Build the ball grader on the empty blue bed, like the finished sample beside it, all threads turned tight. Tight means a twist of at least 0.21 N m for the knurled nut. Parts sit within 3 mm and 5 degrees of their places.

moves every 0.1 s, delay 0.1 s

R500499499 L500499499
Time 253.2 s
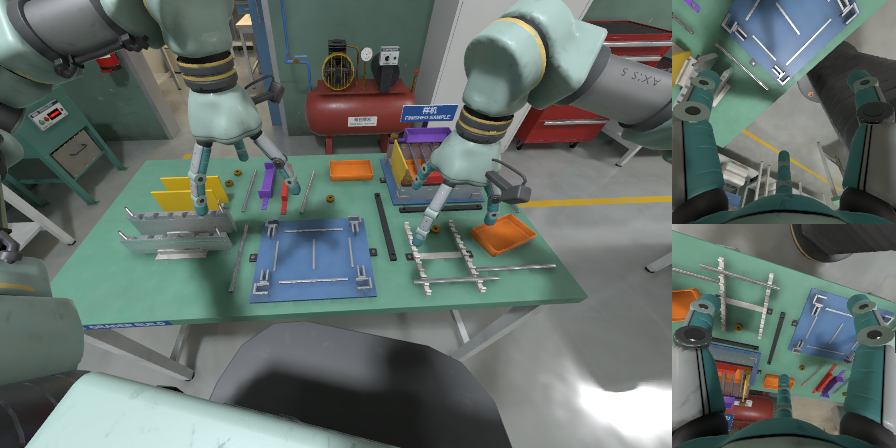C548 R546579327500600500402500520142t500418647i571541647m429541647e607535296 L463566332500600500598500480142t500582647i571459647m429459647e397526317

B502498494
B508493480
R502499499 B516487462
L506499501 B521482448
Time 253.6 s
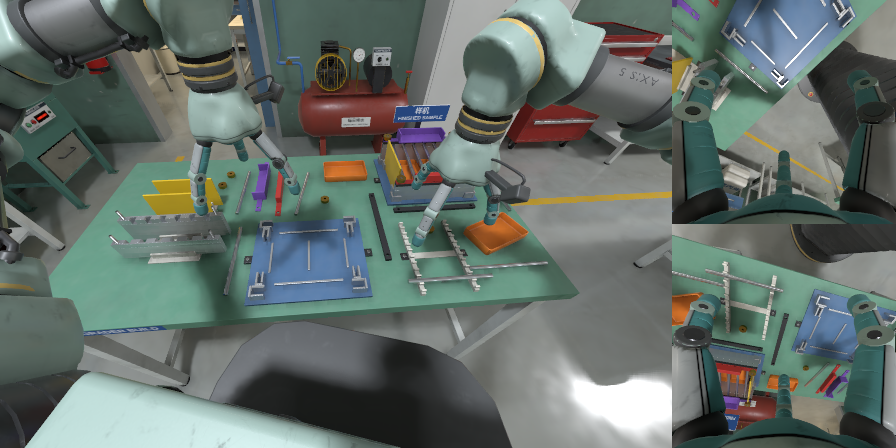C548 R547578328501600500402501520142t500418647i571541647m429541647e610535297 L463566333501600500598499480142t500582647i571459647m429459647e399526319

B523479442
B522480445
B517485457
B510492475
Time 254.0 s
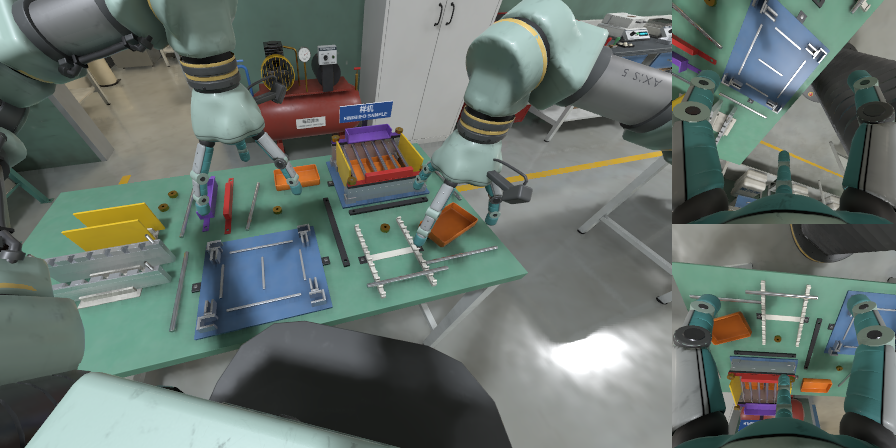C548 R546580327499600499402499520142t500418647i571541647m429541647e605534294 L462566332499600499598501480142t500582647i571459647m429459647e395526316

B505496487
B508496481
B516492464
B524487449
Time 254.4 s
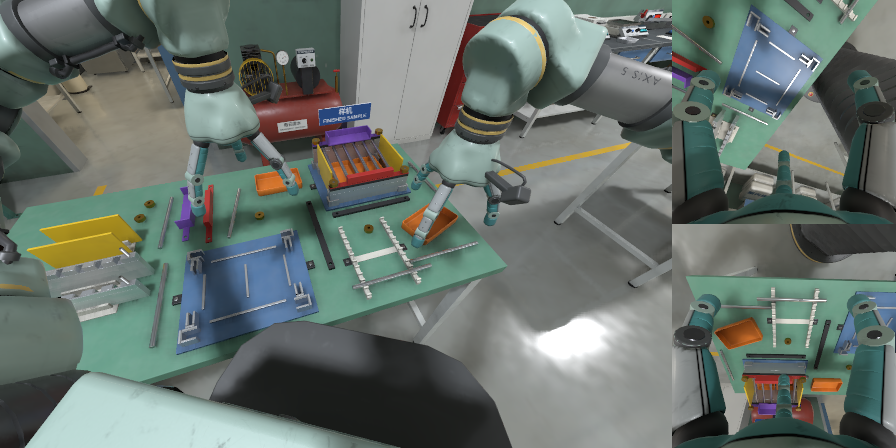C548 R547578328501600500402501520142t500418647i571541647m429541647e610535298 L463565333501600501598499480142t500582647i571459647m429459647e399526320

B528484442
B527485445
B521489456
B512494475
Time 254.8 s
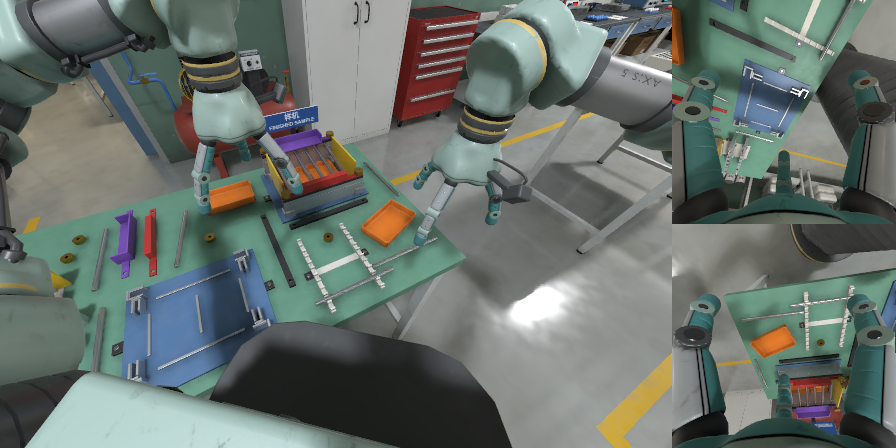C549 R546580327499600499402499520142t500418647i571541647m429541647e605534293 L462566332499600499598501480142t500582647i571459647m429459647e395525315

hold
hold
hold
hold
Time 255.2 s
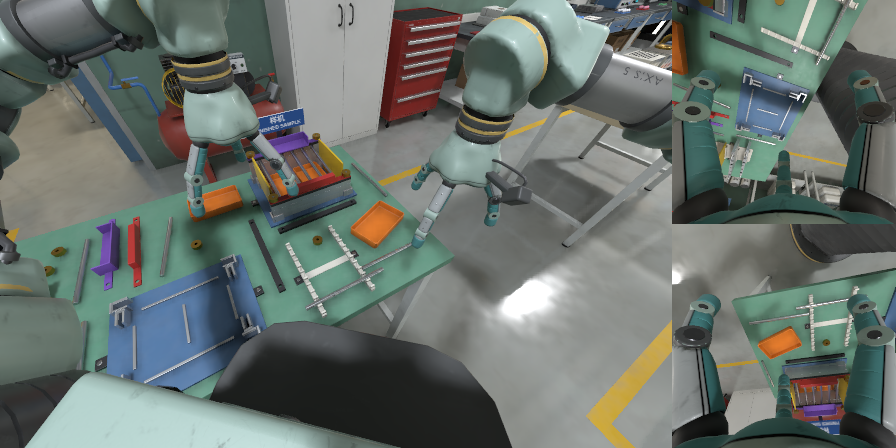C548 R546578327500600500402500520142t500418647i571541647m429541647e609534297 L462565332501600500598500480142t500582647i571459647m429459647e398526318

hold
hold
hold
hold
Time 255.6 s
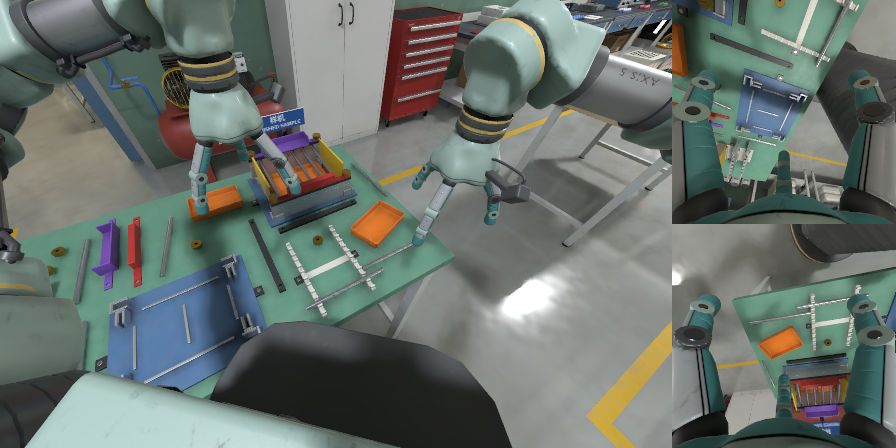C548 R546579327500600499402500520142t500418647i571541647m429541647e607534295 L462566332500600499598500480142t500582647i571459647m429459647e396526317

hold
hold
hold
hold
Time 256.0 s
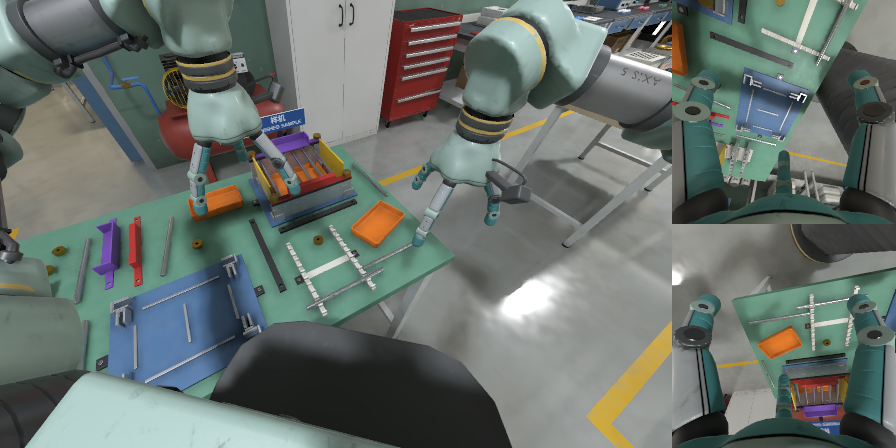C548 R546579327500600500402500520142t500418647i571541647m429541647e608534296 L462566333500600500598500480142t500582647i571459647m429459647e397526317

hold
R501501498 L500501498
R500508498e499510501 L500507498e501509501
R500517498e500519501 L500517498e501519501
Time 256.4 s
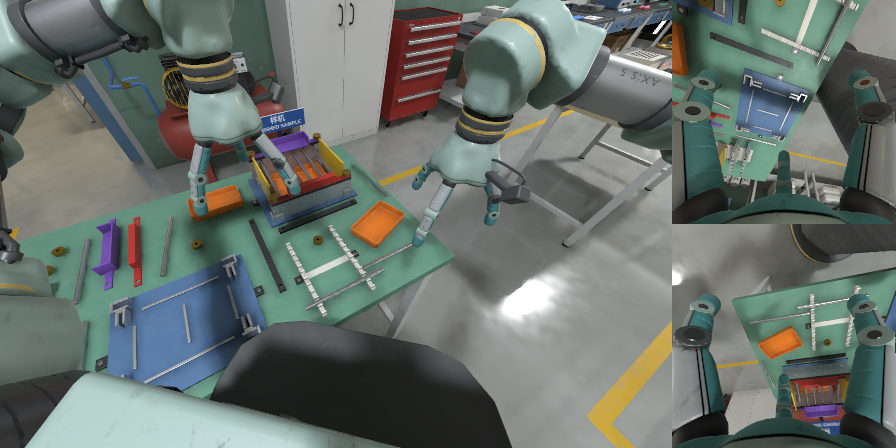C548 R546579327500600500402500520142t500418647i571541647m429541647e607535296 L462566332500600500598500480142t500582647i571459647m429459647e397526317

R500526499e499527501 L500526499e501527501
R500528499e499529501 L501529499e501530501
R500526499e499528500 L501526499e502528501
R500518498e499522500 L501518498e502522501
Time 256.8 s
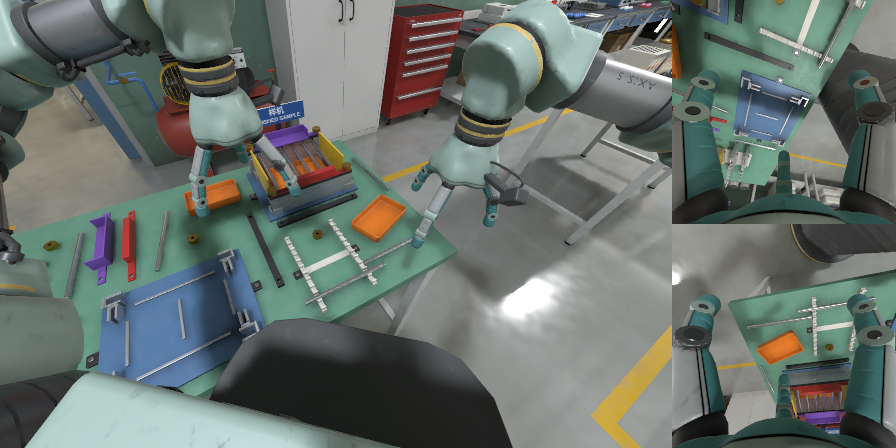C548 R546580327500600500402500520142t500418647i571541647m429541647e608534296 L462567333500600500598500480142t500582647i571459647m429459647e397525317

R501509498
hold
hold
hold
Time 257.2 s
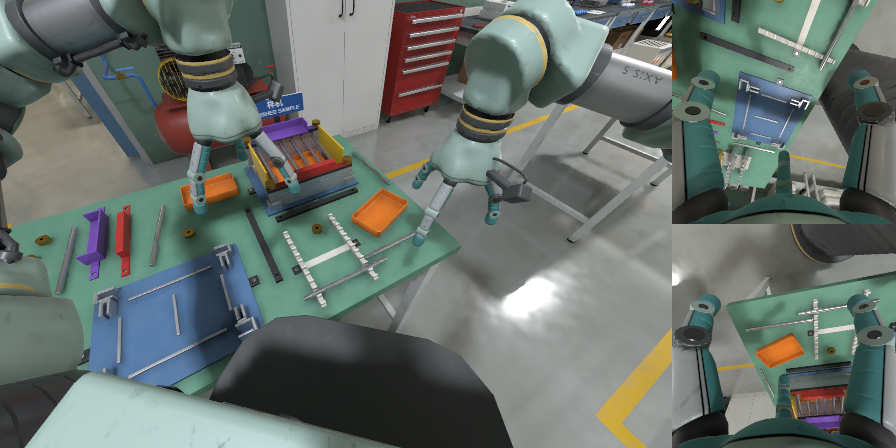C548 R547579327500600500402500520142t500418647i571541647m429541647e607534296 L463565332500600500598500480142t500582647i571459647m429459647e397526317

L500500499
hold
R500499499500499500500t500502500i498499500m502499500 L499500500500499500500t500497500i498501500m502501500
R499502504500491500500t500511500i491495500m509495500 L492502507500491500500t500489500i490506500m510506500
R499506510500480500500t500512500i490494500m510494500 L482507517500480500500t500488500i490506500m510506500
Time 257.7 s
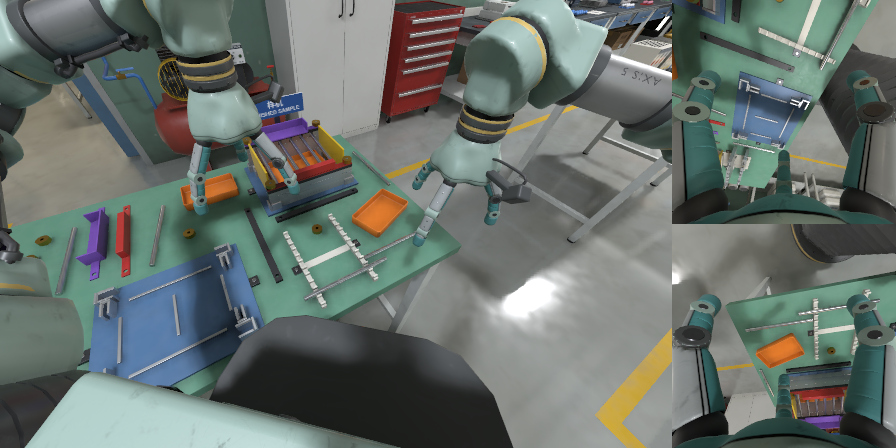C548 R546579328500600500402500518139t500422647i567539647m433539647e607534296 L462566333500600500598500483139t500578647i567461647m433461647e396526317

R498512520500464500500t500510500i491495500m509495500 L468515532500464500500t500490500i490505500m510505500
R497518529500450500500t500507499i491495499m509495499 L455523545500450500500t500493500i491505500m509505500
R496524535501439500500t500506500i491495500m509495500 L447531553500441500500t500494500i490506500m510506500
R496528538501434500500t500505500i491495500m509495500 L443537556500437500500t500495500i491506500m509506500
